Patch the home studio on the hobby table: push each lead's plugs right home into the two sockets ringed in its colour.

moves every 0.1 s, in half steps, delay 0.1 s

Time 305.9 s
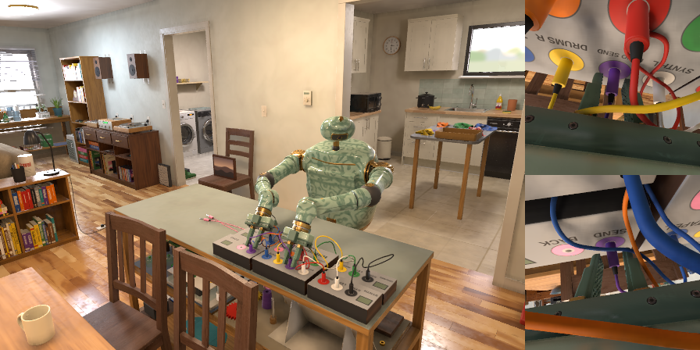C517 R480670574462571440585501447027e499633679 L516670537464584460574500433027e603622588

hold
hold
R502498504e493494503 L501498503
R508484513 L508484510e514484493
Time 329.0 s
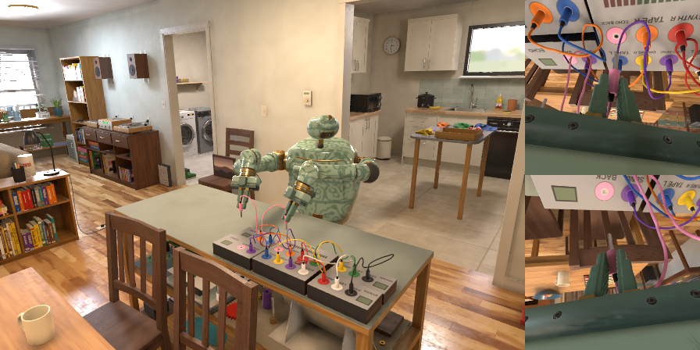C517 R471636588479582447593500463012e470617684 L515644576451584474547500412012e609607616

R493590486 L468560484
R494588487 L479542491
R498566489 L493520496
R499544494
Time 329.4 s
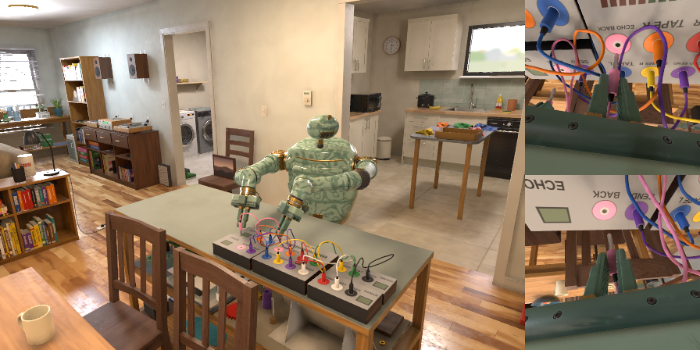C517 R470655584478582447593500462012e472627683 L508657573451583474547500412012e601615618

R498520499
hold
R502498501
hold
L499500502
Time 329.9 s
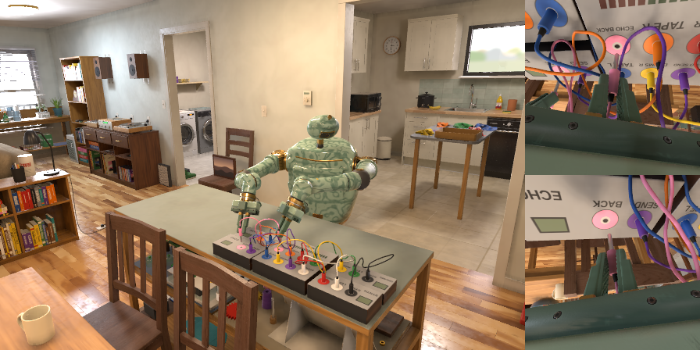C517 R470659583478582446593500462012e472630683 L509657573451583474547500412012e601615618

L495506508
L491512513
L493516510
L497516505
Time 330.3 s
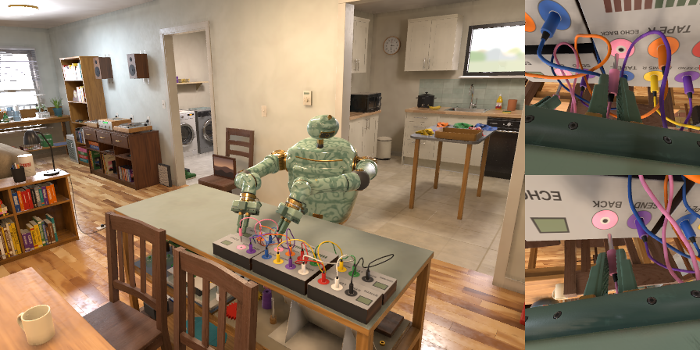C517 R470659583478582446593500462012e472630683 L507659574451583474547500412012e600616618

L499514502
L501510503
L502506501
L502504501500502500500
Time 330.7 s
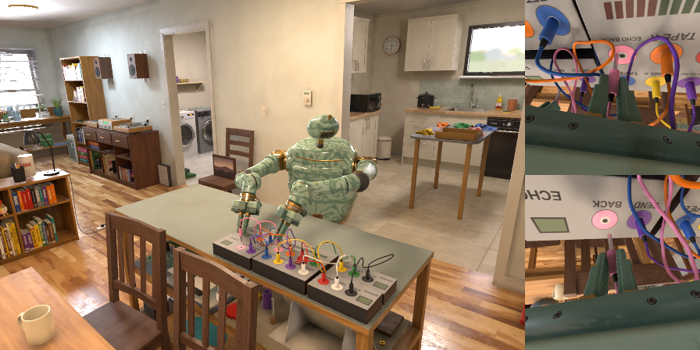C517 R470659583478582446593500462012e472630683 L507661574451583474547500412012e600617618

hold
hold
L503500492
L504498483
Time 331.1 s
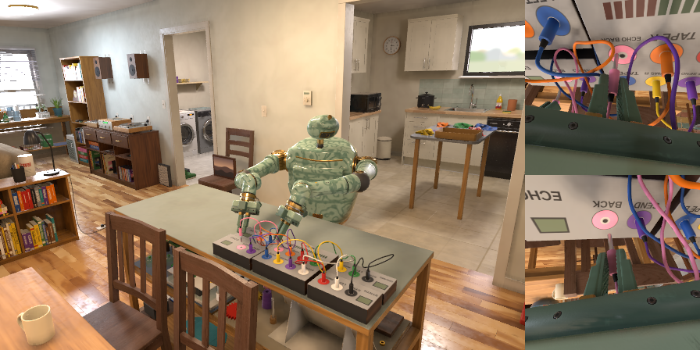C517 R470659583478582446593500462012e472630683 L507661574450583474546500411012e600618618

L504498476
L504496476
L504498476
L502496482
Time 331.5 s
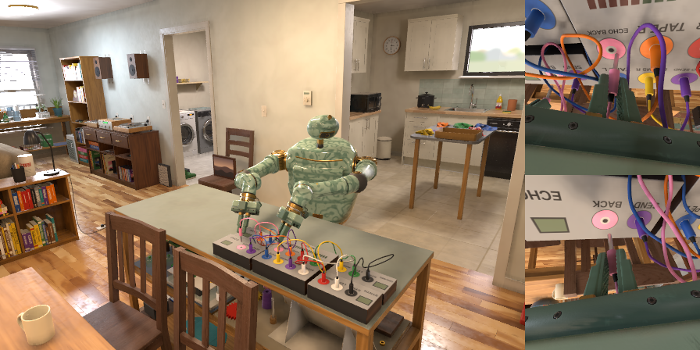C517 R470659583478582446593500462012e472630683 L508661569451583475546500411012e598619619

L502490497
L500482514
L498482525
L497486527
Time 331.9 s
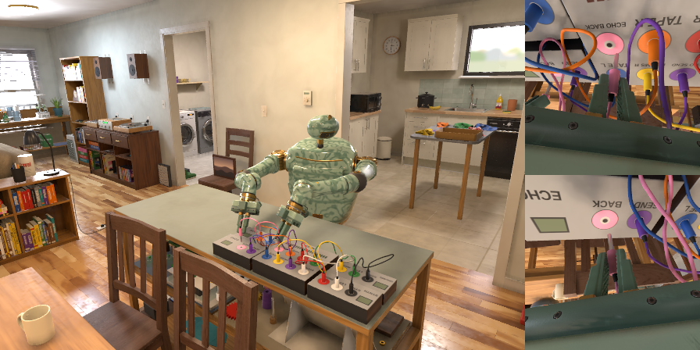C517 R470659583478582446593500462012e472630683 L508659570451583474547500412012e597618619

L498490518
hold
hold
hold
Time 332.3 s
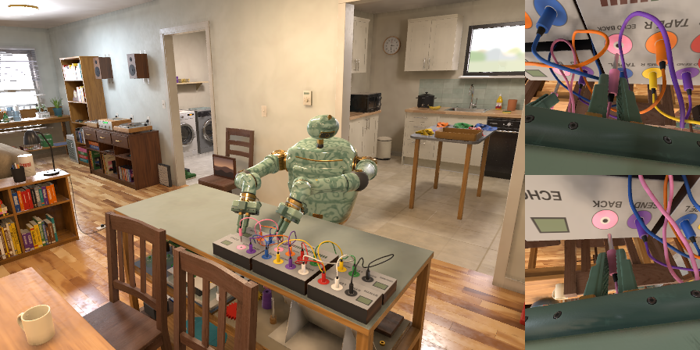C517 R470659583478582446593500462012e472630683 L507658572451583474546500411012e599616619

R498512503501500498500 L502506501
R495522504 L502514501
R496522502 L502514501
R499516502502500501500 L502508501
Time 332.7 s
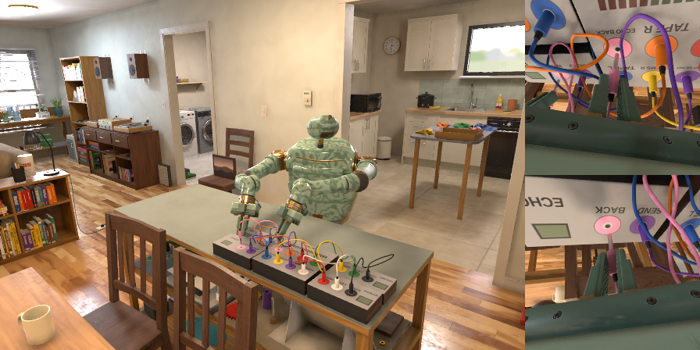C517 R469662583479582447593500462012e472632683 L507660572451583474546500411012e599617618

R501512503 L501506503
R502512501 L501508503
R500514500 L499512502
R502514501 L500512500
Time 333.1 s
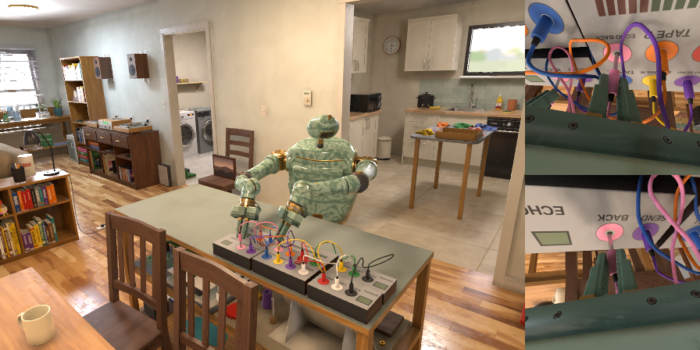C517 R469665583478582448593500462013e472633683 L507662572451583474547500411012e599619618

hold
L499502502
hold
R499498502
